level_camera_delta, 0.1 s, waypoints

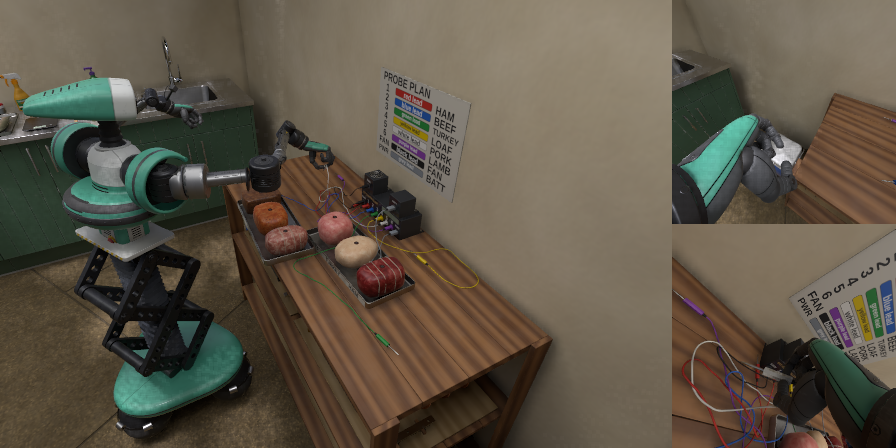R -42 740 1439, 30 93 -23, 92 -22 34, 0, tips 18 36 106, 19 57 108, 7 45 63, -10 43 56, -22 42 51. L -608 661 1695, 57 81 -16, -23 -3 -97, 11, tips 18 -29 106, 17 -66 108, 6 -44 74, -10 -40 66, -22 -40 59. Base. Camera 905, 0 57 82, 100 0 0

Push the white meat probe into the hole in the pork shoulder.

R495500495496499499500t502522485i506478483m500500500r500500500l501499501 L500500500499499500501t499500500i500500500m500500499r500500500l500500500
